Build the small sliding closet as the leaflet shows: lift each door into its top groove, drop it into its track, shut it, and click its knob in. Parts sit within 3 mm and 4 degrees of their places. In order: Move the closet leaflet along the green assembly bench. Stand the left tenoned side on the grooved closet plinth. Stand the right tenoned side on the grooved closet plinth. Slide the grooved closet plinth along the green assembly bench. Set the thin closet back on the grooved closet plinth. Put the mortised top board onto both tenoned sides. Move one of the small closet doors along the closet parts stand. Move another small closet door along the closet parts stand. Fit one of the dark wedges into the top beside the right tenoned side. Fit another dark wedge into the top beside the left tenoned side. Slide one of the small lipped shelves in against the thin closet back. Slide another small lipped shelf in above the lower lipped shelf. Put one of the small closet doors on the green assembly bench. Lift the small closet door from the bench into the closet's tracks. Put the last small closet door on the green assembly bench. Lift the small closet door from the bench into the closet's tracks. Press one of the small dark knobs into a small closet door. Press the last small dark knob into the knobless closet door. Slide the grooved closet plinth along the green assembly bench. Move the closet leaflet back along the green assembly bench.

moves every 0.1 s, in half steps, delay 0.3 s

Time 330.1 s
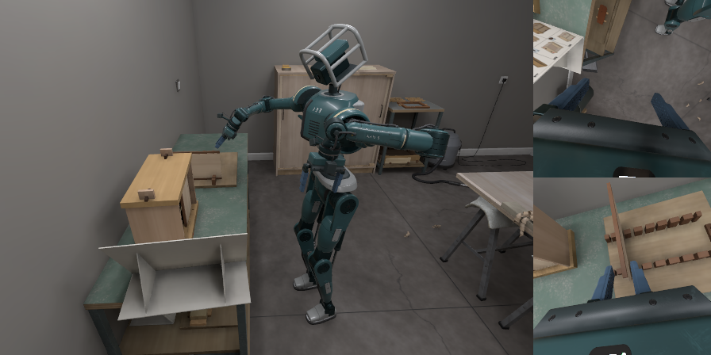C529 R434660610436577495492500600030e500622681 L545635457485599496596515522110e627590456

R481524498
R462548496502500501500
R453562496503500499500 L498500499
R449562496
R458552496
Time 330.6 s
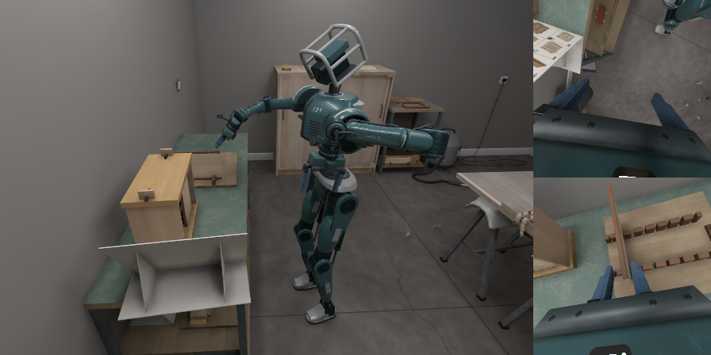C529 R432662610436577495492499600030e500623680 L545635457486599497596514522110e627590456

R472536498
R487518500
R496506500
hold
R500500500500500500470
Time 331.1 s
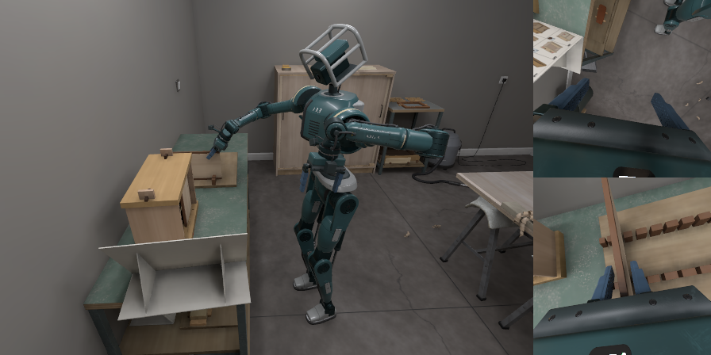C529 R421676609436577496492498600030e497629674 L545635457486599497596514522110e627590456

hold
hold
hold
hold
hold
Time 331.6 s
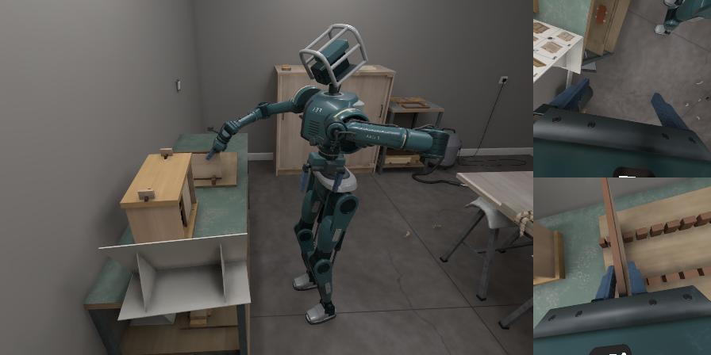C529 R420677609436577496492498600018e497629673 L545635457486599497596514522110e627590456

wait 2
R500480500
R500460500
R499436497e495472506
R501426498e493468506
R500444500
